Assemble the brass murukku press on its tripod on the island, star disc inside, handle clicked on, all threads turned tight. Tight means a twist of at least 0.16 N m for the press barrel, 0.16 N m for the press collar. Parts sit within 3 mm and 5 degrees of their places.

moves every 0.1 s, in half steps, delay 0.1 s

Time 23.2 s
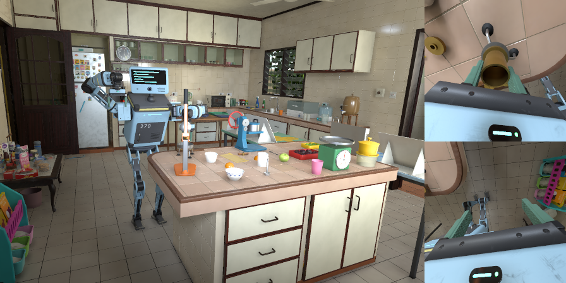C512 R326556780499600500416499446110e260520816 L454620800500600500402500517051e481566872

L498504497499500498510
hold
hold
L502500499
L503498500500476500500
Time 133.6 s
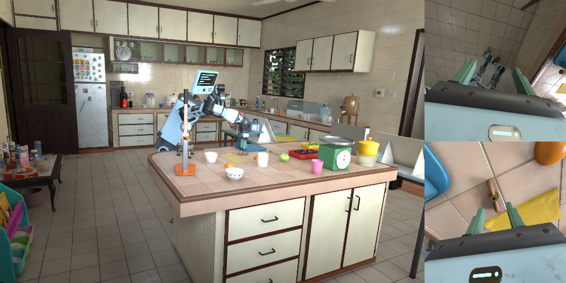C512 R569638816499600500524501403047e497556810 L524574985500600500541500409079e509546999

R501502502
hold
hold
R502512503500500500495
R506524505500500500488
R506536505
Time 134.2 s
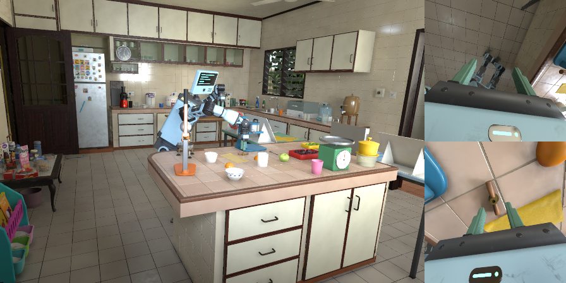C512 R569641817500600500524500403036e498557811 L524574985500600500541500409079e509546999

R508540504499500498497
R504538502
R501528502
R500516500
hold
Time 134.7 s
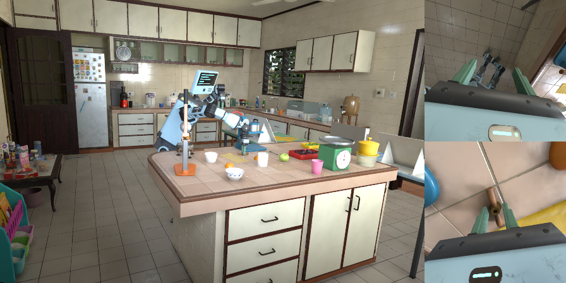C512 R571649818500600500524500403032e500561812 L524574985500600500541500409079e509546999

R500502500
R500500500500500500468
R500500500
hold
hold
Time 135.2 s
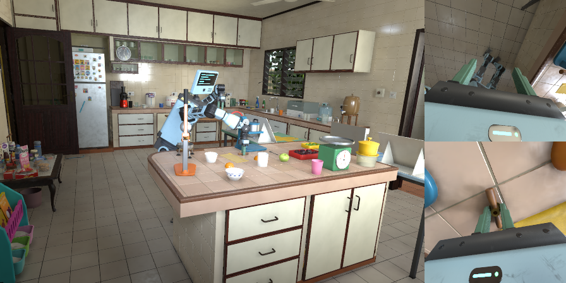C512 R571650818500600500524500403018e501561812 L524574985500600500541500409079e509546999

hold
hold
R500482500
R500460500
R500434500
R498416501
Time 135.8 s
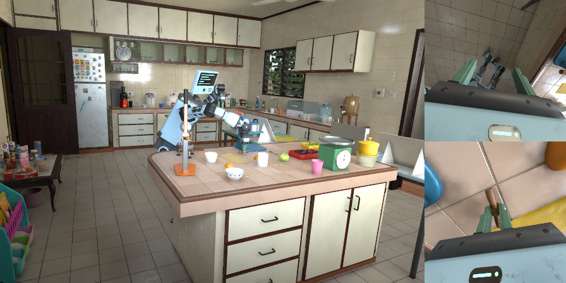C512 R571642818501600500524500403017e499557811 L524574985500600500541500409079e509546999

R500408500
R500416500
R500438500
R500460500
R501482502
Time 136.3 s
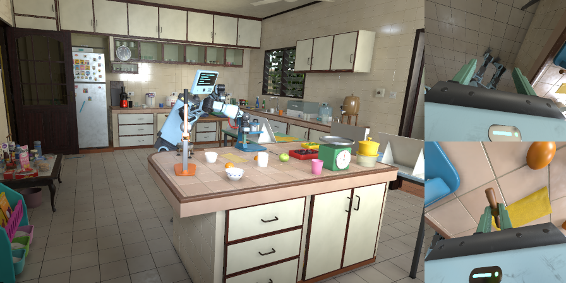C512 R571623818500600500524500403017e495549811 L524574985500600500541500409079e509546999

R501494502
hold
hold
B498499496
B491497484
B482495468
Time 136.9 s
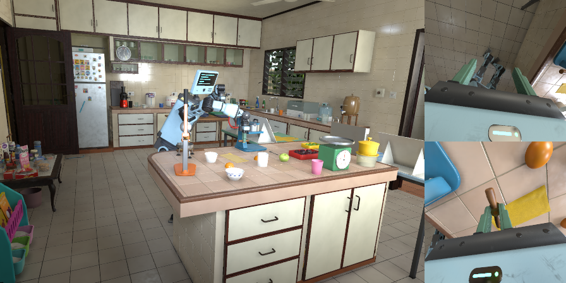C512 R568622815500600499523499403017e491549810 L524574983500600500539500408079e509546999

B473493452
B466491441
B462490434
B461490432
B463490435
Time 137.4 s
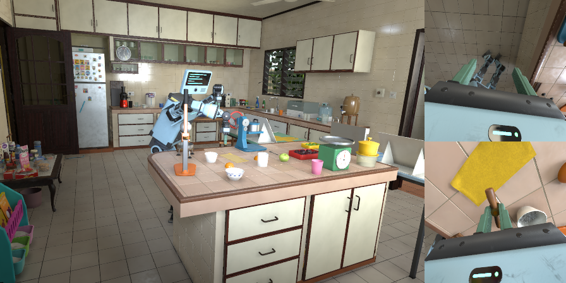C512 R519622787500600500501500400017e444549799 L513574960500600500518500402079e515546999

B468491443
B475493455
B483496470
B492498486
hold
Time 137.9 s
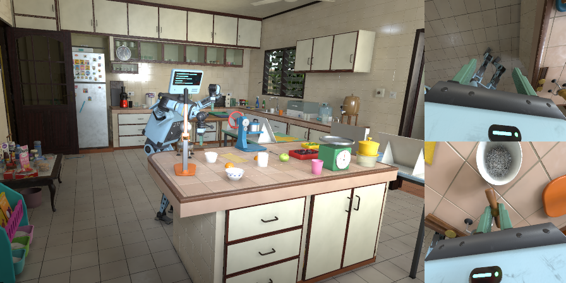C512 R483622775501600500486500401017e411549797 L503574947500600500504500400079e515546999

hold
hold
hold
hold
R498480501
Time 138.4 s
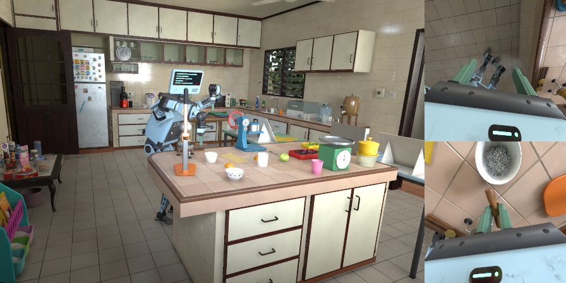C512 R485622775500600500486500401017e412549797 L504574947500600500504500400079e516546999

R498456501
R492430509
R482412516
R466408525
R452414536503500500500
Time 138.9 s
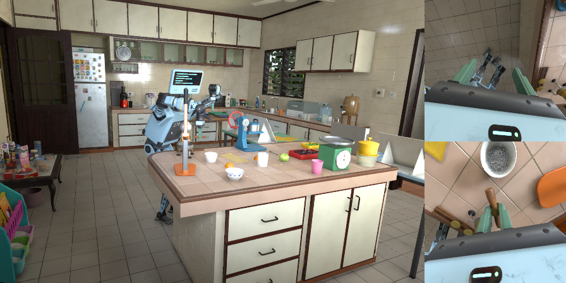C512 R482606777500600499486499401017e408543799 L504574947500600500504500400079e516546999

R439428545
R429442552
R423454557
R421464558
R436490547
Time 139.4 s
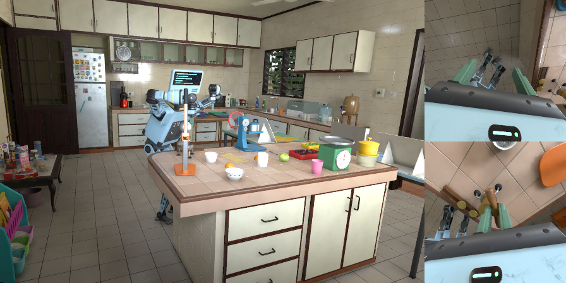C512 R461588791501600499486499401017e383536799 L504574947500600500504500400079e516546999

R453514534
R476524518
R492518506
R500510500
R500506500
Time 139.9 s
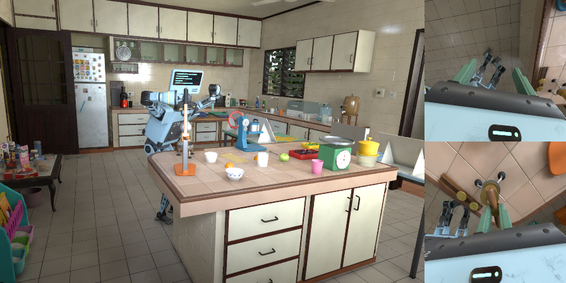C512 R455591796500600500486500401017e377540798 L504574947500600500504500400079e516546999

hold
R500502500
hold
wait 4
R503500500
hold
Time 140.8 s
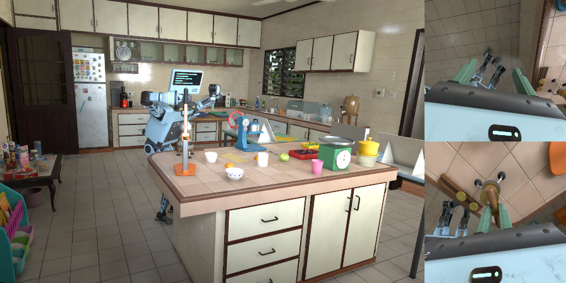C512 R455592796500600500486500401017e377540798 L504574947500600500504500400079e516546999

hold
hold
R501510514
R500522527
R501530524
R499530516
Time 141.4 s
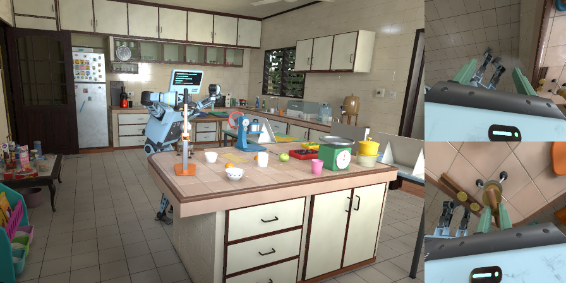C512 R455595799500600500486500401017e377540798 L504574947500600500504500400079e516546999

R500522507
R500514500
R500510500
R500510500
hold
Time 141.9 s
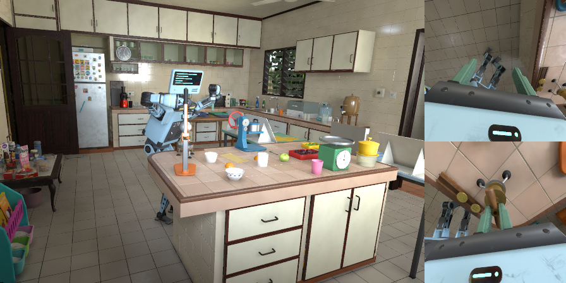C512 R455600800500600500486500401017e377541797 L504574947500600500504500400079e516546999

hold
hold
R500504500
R500512500
R498518501
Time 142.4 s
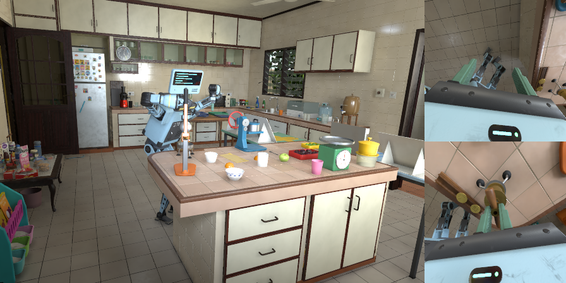C512 R455601800500600500486500401017e377542797 L504574947500600500504500400079e516546999

R500518500
R500520500
R500526500
R500530500
R498530501
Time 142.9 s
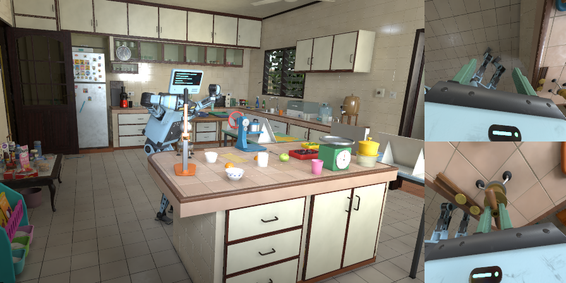C512 R455604800501600499486499401018e378542797 L503574947500600500504500400079e516546999

hold
hold
hold
R499520498
R497510500
R498504501
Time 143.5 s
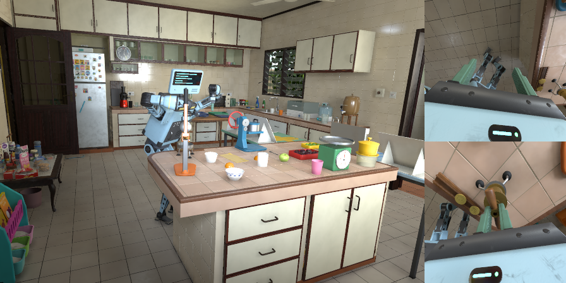C512 R455604800500600499486499401017e377542797 L504574947500600500504500400079e516546999

R498498501
R498492501
R500488500
hold
hold
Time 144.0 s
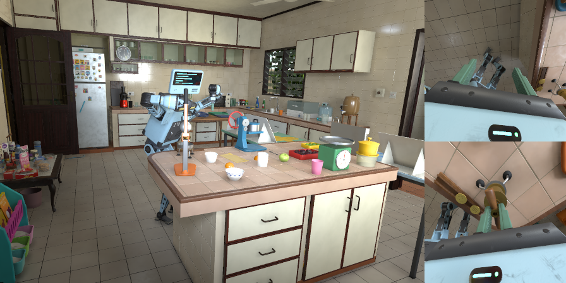C512 R455603800500600500486500401017e377542797 L504574947500600500504500400079e516546999

hold
R498502501
R498506501
R500508500
R500506500
hold
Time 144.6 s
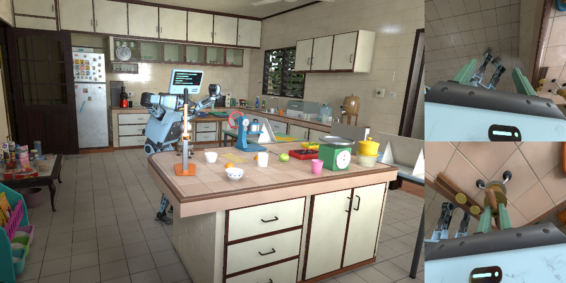C512 R455604800500600500486500401017e377542797 L504574947500600500504500400079e516546999

hold
R498500501500500500518
hold
hold
hold
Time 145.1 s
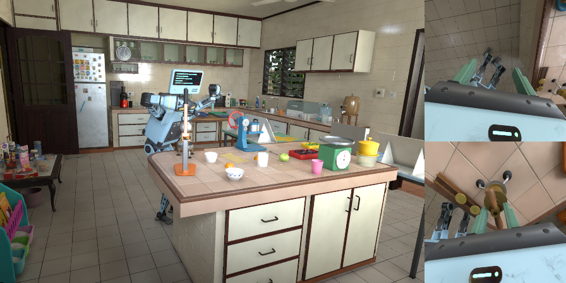C512 R455604801500600500486500401035e377542797 L504574947500600500504500400079e516546999

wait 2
R500484500500498500504
R500462500500498500514
R500440510
R497428527500500500510
R496436555
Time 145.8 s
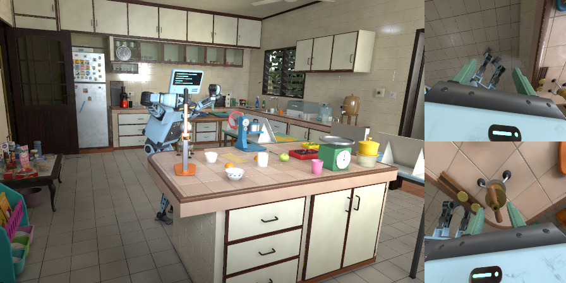C512 R455594802500600500487500401056e377538799 L504574947500600500504500400079e516546999

R492454580502500499510
R490466592
R490470594501500502508
R491474589
R492478578500500500503e507474517
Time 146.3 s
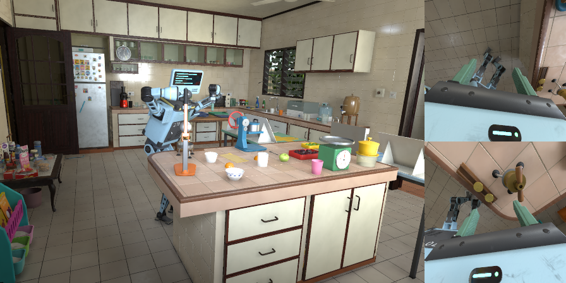C512 R452583824500600500487500401077e377529805 L504574947500600500504500400079e516546999

R495484558502500499500
R497490537
R499496516
R499498506
hold
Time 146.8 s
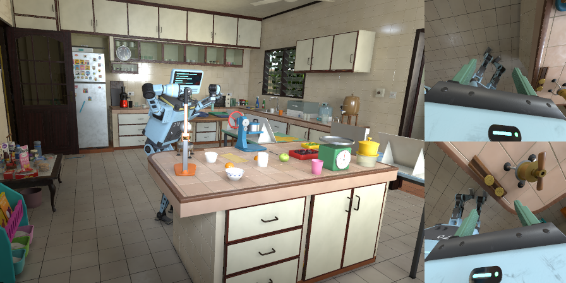C512 R451580835500600500487500401080e378526807 L504574947500600500504500400079e516546999

hold
hold
hold
hold
hold
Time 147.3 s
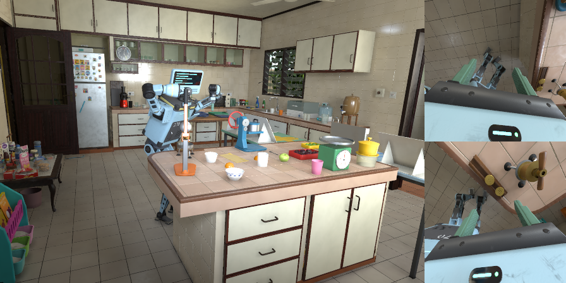C512 R451580835500600500487500401080e378526807 L504574947500600500504500400079e516546999

hold
hold
hold
hold
hold
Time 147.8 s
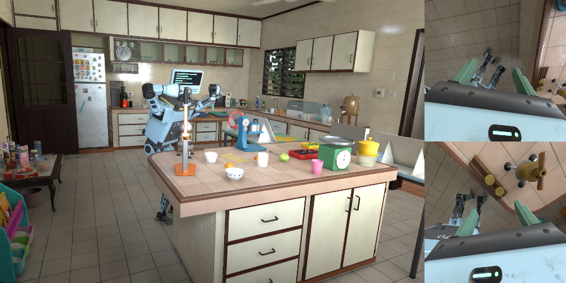C512 R451580835500600500487500401080e378526807 L504574947500600500504500400079e516546999

done
